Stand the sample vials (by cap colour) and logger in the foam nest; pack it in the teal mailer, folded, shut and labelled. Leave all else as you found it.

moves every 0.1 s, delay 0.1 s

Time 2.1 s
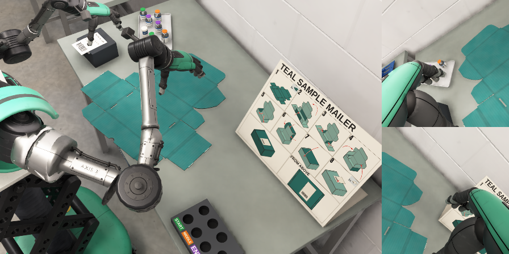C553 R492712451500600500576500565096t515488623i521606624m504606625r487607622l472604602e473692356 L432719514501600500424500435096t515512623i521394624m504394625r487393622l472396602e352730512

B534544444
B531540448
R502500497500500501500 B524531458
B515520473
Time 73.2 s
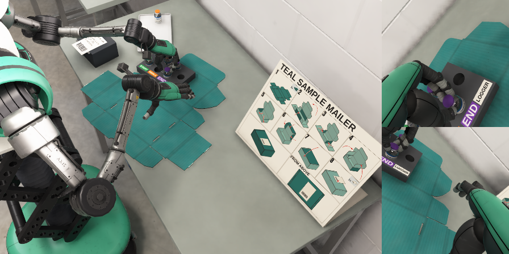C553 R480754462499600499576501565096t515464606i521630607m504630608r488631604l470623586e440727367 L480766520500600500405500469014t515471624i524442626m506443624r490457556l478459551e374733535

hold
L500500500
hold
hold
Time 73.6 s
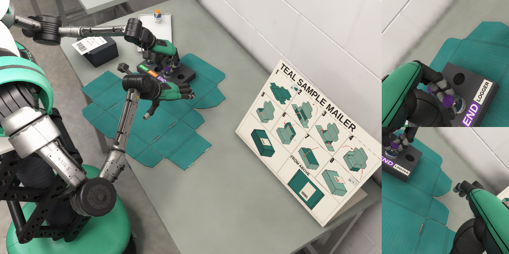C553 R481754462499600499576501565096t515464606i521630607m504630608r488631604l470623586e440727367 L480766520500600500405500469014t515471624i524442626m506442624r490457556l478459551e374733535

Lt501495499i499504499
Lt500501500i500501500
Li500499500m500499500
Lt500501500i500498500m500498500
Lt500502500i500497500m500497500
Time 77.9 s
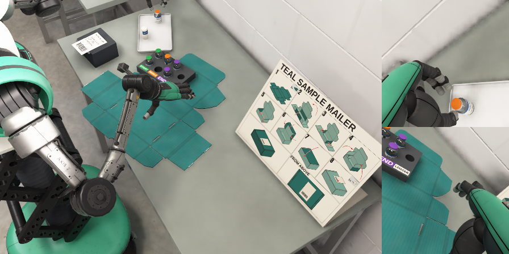C553 R481754462499600499576501565096t515464606i521630607m504630608r488631604l470623586e440727367 L467762608500600500415500447035t515478624i524428626m506429625r490460566l479461560e372715554

L500511500
L500503499
hold
L499500500
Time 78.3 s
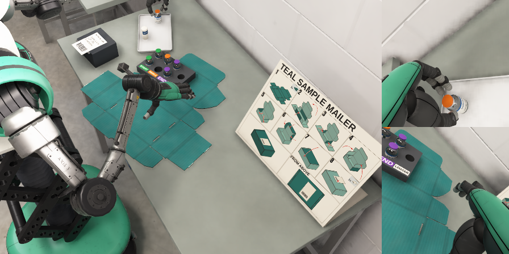C553 R481754462499600499576501565096t515464606i521630607m504630608r488631604l470623586e440727367 L467768607500600500415500447035t515478624i524428626m506429625r490460566l479461560e373717553

Lt500497500i500505500m500503500
Lt500495500i500507500m500505500
Lt500495500i500507500m500505500
Lt500495500i500507500m501505500
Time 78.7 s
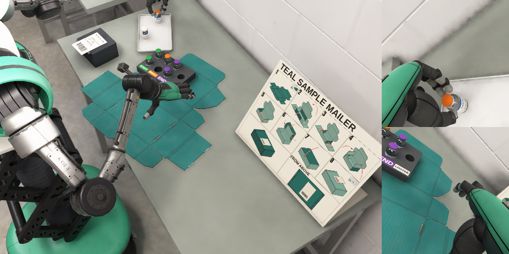C553 R481754462499600499576501565096t515464606i521630607m504630608r488631604l470623586e440727367 L467768607500600500415500447027t515475624i524434626m506432625r490460566l479461560e372717553

Lt500495500i500507500m501505500
Lt500495500i500507499m500505500
Lt500500499i500508499m500506500
Lt500498499i499503499m500501499
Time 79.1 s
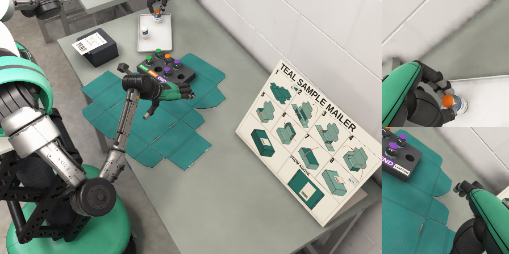C553 R481754462499600499576501565096t515464606i521630607m504630608r488631604l470623586e440727367 L467768607500600500415500447017t515471625i525441626m506438626r490460566l479461560e372717553

Lt501492498i499503499m500502499r500500499l500500499
Lt502486497i499503498m500502498r500500497l500500497
Lt502485497i499506498m499505498l501500497
Lt502487497r500500497
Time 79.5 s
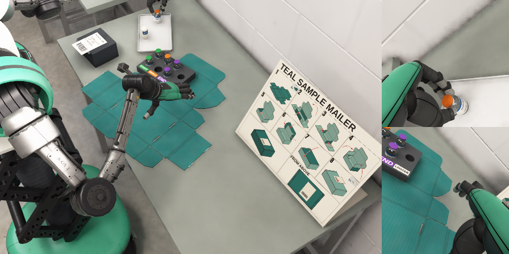C553 R481754462499600499576501565096t515464606i521630607m504630608r488631604l470623586e440727367 L467768607500600500415500447016t515470624i524441626m507438626r490460564l479461558e372717553

Li498507498m500507497r500500497l501499497
Lt501489497
Lr500500497l500500498
L500497500r500500497l500500498
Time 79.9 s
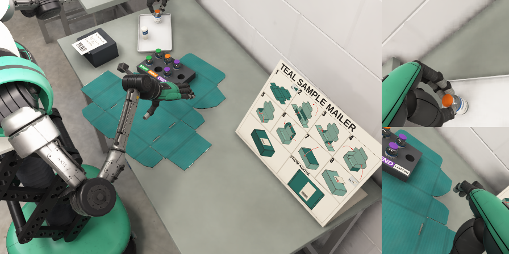C553 R481754462499600499576501565096t515464606i521630607m504630608r488631604l470623586e440727367 L466768607500600500415500447015t515470624i524441626m506438626r491460561l479460555e372717553

L500480500e496494506
L501461500t502488497i498509498m499504499r499499498l500499498e494489510
L501452497e495489509
L500457490500501500500
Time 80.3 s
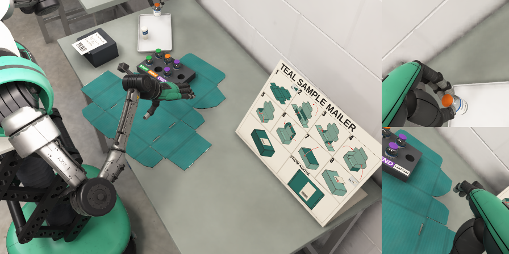C553 R481754462499600499576501565096t515464606i521630607m504630608r488631604l470623586e440727367 L467757607500600500415500447014t514469624i524441626m506440625r490460558l479460552e371714555

L501472474499503500500i498509497r500499499l500499499
L503489457499504500500
L504498448500504500500
L504500445500505500500r500499499l500499499
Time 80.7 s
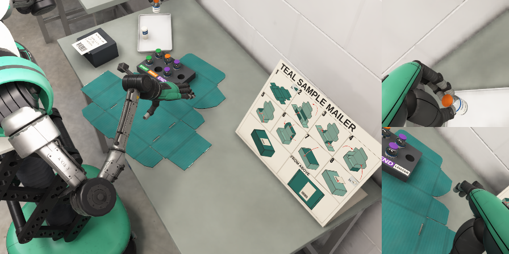C553 R481754462499600499576501565096t515464606i521630607m504630608r488631604l470623586e440727367 L467747594501600500413501450014t514469624i524441627m506440625r490459557l478459551e367715556

L503501443499505501500
L503501443499505501500
L504500444499505500500
L504501444499505500500
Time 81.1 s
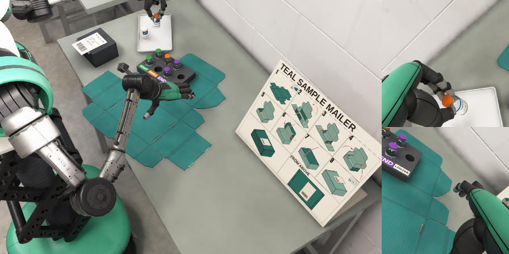C553 R481754462499600499576501565096t515464606i521630607m504630608r488631604l470623586e440727367 L468747571500600501410501456014t514469624i524441627m506440625r490458556l478458551e364721553

L504501444499505500500
L504500444499505500500e506507491
L503500444500505501500
L503501446500505501500
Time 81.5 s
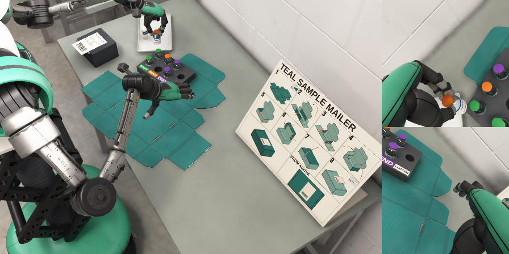C553 R481754462499600499576501565096t515464606i521630607m504630608r488631604l470623586e440727367 L469747547501600500407501462014t514469624i524441627m506440625r490458556l478458551e365726549

L503505452499504500500
L502510461499503500500
L501521477t502490497m501502499r500499500
L500528492500501500500t502492498i499507497m501501500
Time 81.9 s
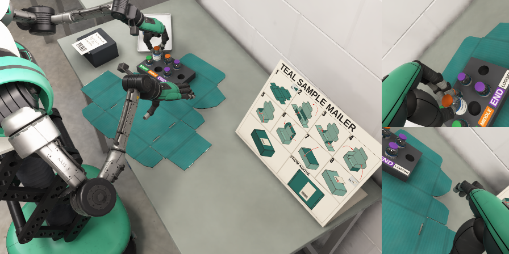C553 R481754462499600499576501565096t515464606i521630607m504630608r488631604l470623586e440727367 L470751528500600500405500467014t514469624i524441627m506440625r490458556l478458551e368729544

L499521500
Lt502491498l500500501
L500501501
L500500500
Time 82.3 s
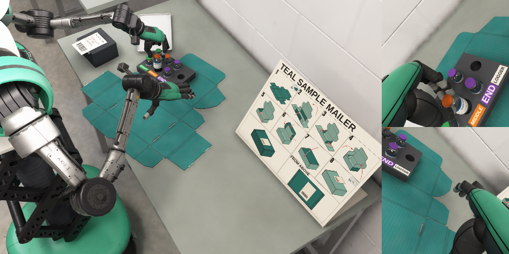C553 R481754462499600499576501565096t515464606i521630607m504630608r488631604l470623586e440727367 L470758528500600500405500468014t514470624i524441626m507440625r490457556l478458551e366732542

hold
L501501500
L501503501
L501505501
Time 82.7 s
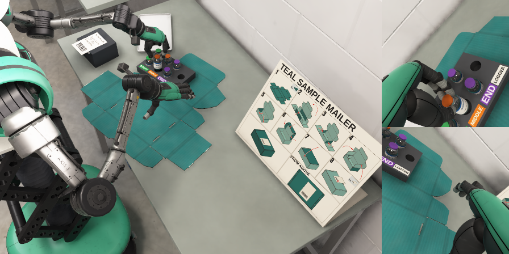C553 R481754462499600499576501565096t515464606i521630607m504630608r488631604l470623586e440727367 L470758528500600500405500468014t514470624i524441626m507440625r490457556l478458551e366732542

L501505500
L501505500
L500505500
L500505500
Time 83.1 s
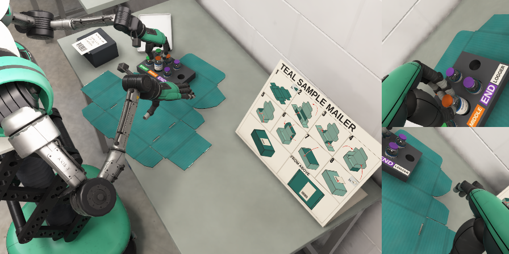C553 R481754462499600499576501565096t515464606i521630607m504630608r488631604l470623586e440727367 L471761528500600500405500468014t514470624i524441626m507440625r490457556l478458551e366732542

L500506500
L500506500
L500505500
L500505500
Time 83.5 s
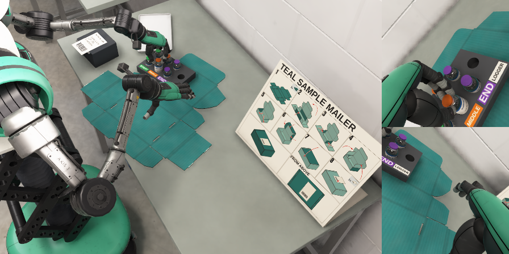C553 R481754462499600499576501565096t515464606i521630607m504630608r488631604l470623586e440727367 L471763528500600500405500468014t514470624i524441626m507440625r490457556l478458551e366733541

L500505500
L500505500
L500505500
L500506500
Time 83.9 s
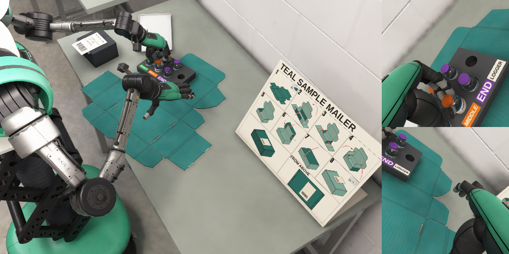C553 R481754462499600499576501565096t515464606i521630607m504630608r488631604l470623586e440727367 L471765528500600500405500468014t515470625i524441626m507440625r490457556l478458551e365733541

L500505500
L500500500
Lt503490498m499502499
hold
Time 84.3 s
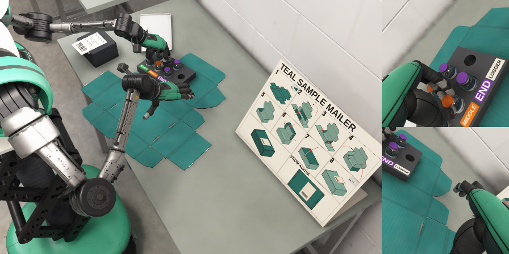C553 R480754462499600499576501565096t515464606i521630607m504630608r488631604l470623586e440727367 L471766528500600500405500468014t515470625i524442626m507440625r490457556l478458551e365734540

Ll501500499
Lt502490497
hold
hold
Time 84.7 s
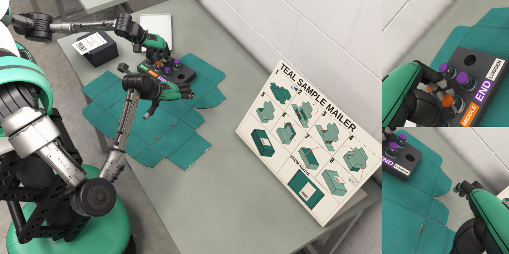C553 R480754462499600499576501565096t515464606i521630607m504630608r488631604l470623586e440727367 L471766528500600500405500468014t515470625i524441626m506441625r490457556l478458551e365734540

L500500501t501495499i499504499m500501500
Lt500500501i500499500m500499500
Lt500501500
Lt500501500i500498500m500498500
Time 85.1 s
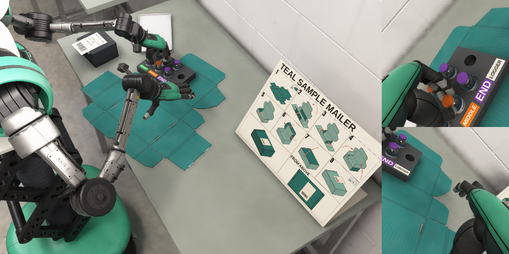C553 R481754462499600499576501565096t515464606i521630607m504630608r488631604l470623586e440727367 L471766528500600500405500468016t515471625i525440626m506440625r490457556l478458551e365734540

Lt500502500i500498500m500497500
Lt500503500i500497500m500496500
Lt500509499i500489499m500491500r500500503l500500503
Lt500511499i499487499m500489500r500501504l500501503
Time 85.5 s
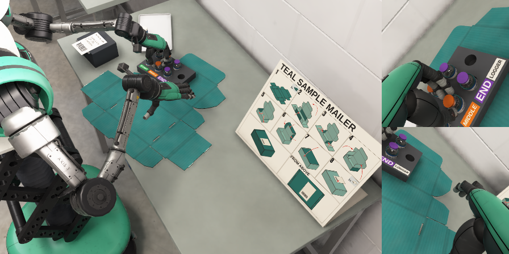C553 R481754462499600499576501565096t515464606i521630607m504630608r488631604l470623586e440727367 L471766528500600500405500468022t515474625i525437626m506436625r490457556l478458551e365734540

Lt500507499r500504505l501502506
Lt500502500r500502505l500501503
Lt500499500r500500504
Lr500499503l500500502
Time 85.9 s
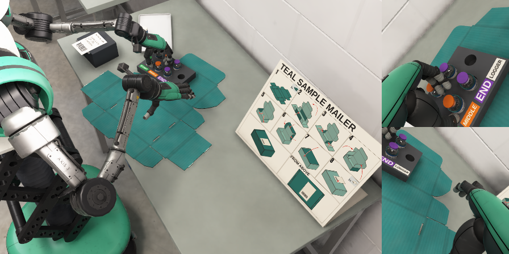C553 R481754462499600499576501565096t515464606i521630607m504630608r488631604l470623586e440727367 L471766528500600500405500468041t515482624i524425625m506426625r490460563l478460556e365734540

Lr500500502
Lr500500502
Ll500501501
Lr500500501
L500489500
L500474500l501500501
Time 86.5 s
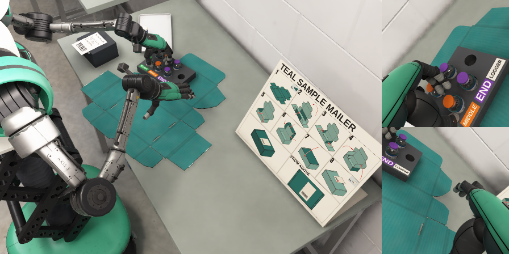C553 R481754462499600499576501565096t515464606i521630607m504630608r488631604l470623586e440727367 L471766528500600500405500468041t515481624i524425625m506426625r490459566l478460559e365734540

L496470510
L491479524m501499500
L487490539
L484498548
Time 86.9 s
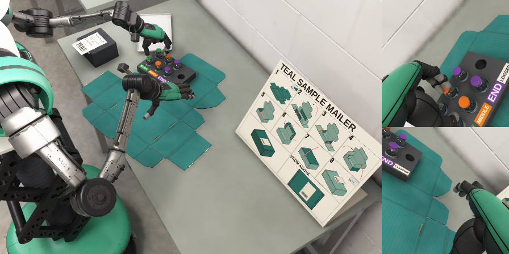C553 R481754462499600499576501565096t515464606i521630607m504630608r488631604l470623586e440727367 L469756533500600500405500468041t515481624i524425625m506426625r490459566l479461559e365731544

L483502552
L483503552
L482503551
L482503552500501500500
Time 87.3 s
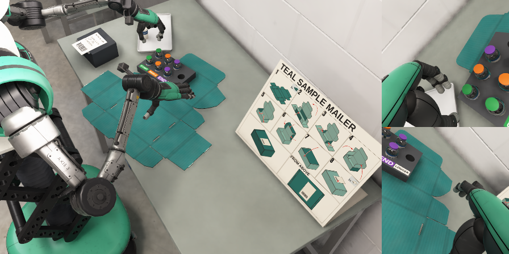C553 R481754462499600499576501565096t515464606i521630607m504630608r488631604l470623586e440727367 L463757554500600500405500468041t515481624i524425625m507425625r490459566l479461559e356728551

L482503553
L483503552
L487502538
L494500518
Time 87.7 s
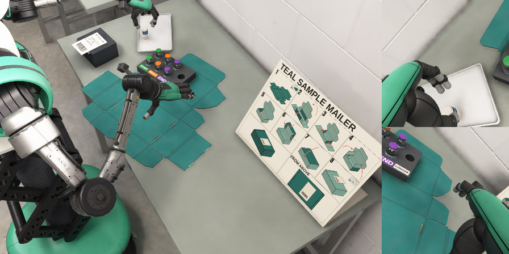C553 R481754462499600499576501565096t515464606i521630607m504630608r488631604l470623586e440727367 L455758576500600499405500469041t515481624i524425625m507425625r490459566l479461559e349723556

hold
hold
hold
hold
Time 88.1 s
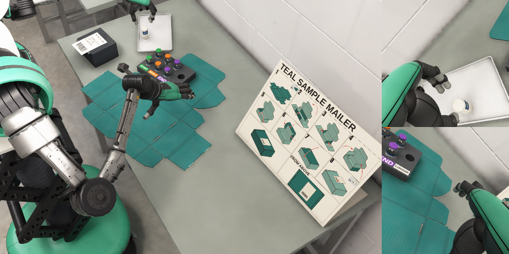C553 R481754462499600499576501565096t515464606i521630607m504630608r488631604l470623586e440727367 L454758581500600500405500469041t515481624i524425625m507425625r490459566l479461559e348722557

L500513501
L499526502
L499529502
L500522501
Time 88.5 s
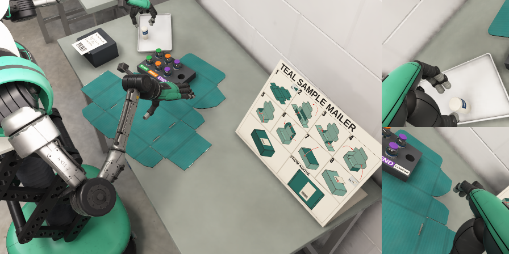C553 R481754462499600499576501565096t515464606i521630607m504630608r488631604l470623586e440727367 L454764581500600499405500469041t515481624i524425625m507425625r490459566l479461559e348724556

L500512500
hold
hold
hold
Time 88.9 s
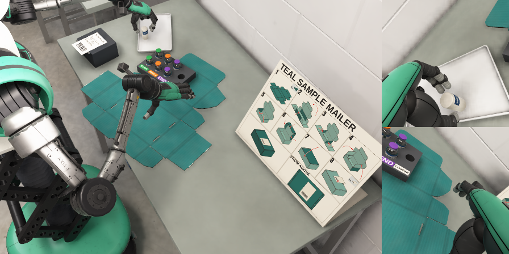C553 R481754462499600499576501565096t515464606i521630607m504630608r488631604l470623586e440727367 L454770582500600500405500469041t515481624i524425625m507425625r490459566l479461559e348725554

hold
hold
L500499500
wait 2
Lt500495500i500504500m500505500
hold
Li500504500m500505500
Lt500497500i500504500m500505500
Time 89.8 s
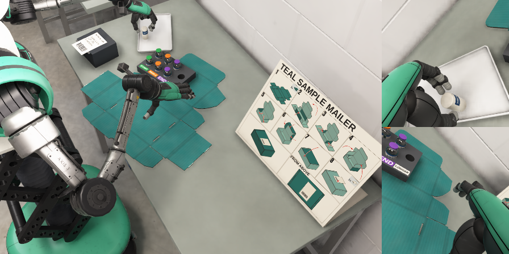C553 R481754462499600499576501565096t515464606i521630607m504630608r488631604l470623586e440727367 L454770582500600500405500469034t515478624i524428625m507429625r490459566l479461559e348725554

Lt500497500i500504500m500505500
Lt500497500i500504500m500505500
Lt500497500i500504500m500505500
Lt500497500i500504500m500505500
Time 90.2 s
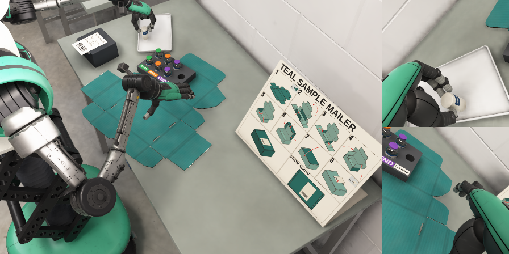C553 R481754462499600499576501565096t515464606i521630607m504630608r488631604l470623586e440727367 L454770582500600500405500469026t515474624i524433625m507435625r490459566l479461559e348725554

Lt500496500i500504500m500505500
Lt500501500i500504500m499500500
Lt500499500i499500500m500501500
Lt500493499i500501500m500503499r500500499l500500499
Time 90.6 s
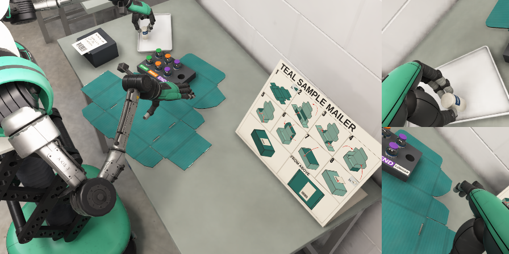C553 R481754462499600499576501565096t515464606i521630607m504630608r488631604l470623586e440727367 L454770582500600500405500469021t515474625i524437625m507438626r490459566l479461559e348725554

Lt501490498i500502499m500505498r500500497l500500497
Li500503499
Lt500491498i499505499m499506498r500500497l500500497
Lr500500497
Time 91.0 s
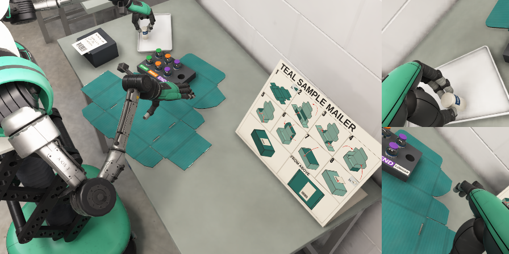C553 R481754462499600499576501565096t515464606i521630607m504630608r488631604l470623586e440727367 L454770582500600500405500469019t515472624i524436625m507439625r491459564l479460557e348725554

Lt500491498l501499498
Lm500505498r499500497l501499498
hold
L500489500r500500497l500500498
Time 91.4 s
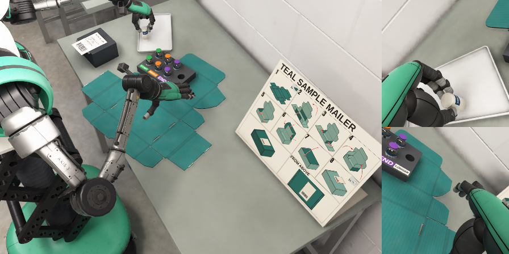C553 R481754462499600499576501565096t515464606i521630607m504630608r488631604l470623586e440727367 L454770582500600500405500469019t515472624i523437626m506439626r490460560l479459554e348725554

L500469500
L500455499t501490497r500499498l500499498
L501452498t501489497
L506460490500500501500t501488497i499506498m500506498r500499499
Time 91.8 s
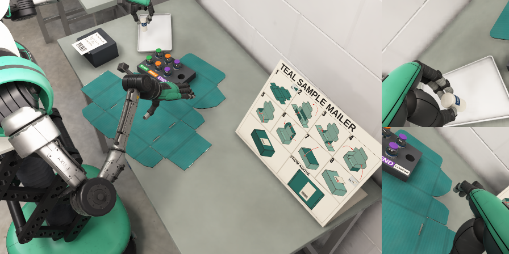C553 R481754462499600499576501565096t515464606i521630607m504630608r488631604l470623586e440727367 L454756581501600500405501469019t515472624i523437626m506439626r490459557l479459552e348722557

L515476475r500499499
L523491462e520502495
L527498456500499500500r499499499
L529499454r499499499
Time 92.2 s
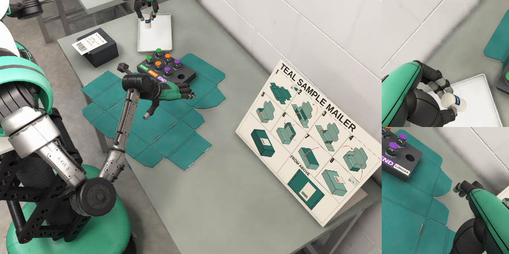C553 R481754462499600499576501565096t515464606i521630607m504630608r488631604l470623586e440727367 L461747570500600500405500469019t515472624i523437625m506439626r490458557l479458551e354721557

L529500453
L528500453
L528500453
L528500454
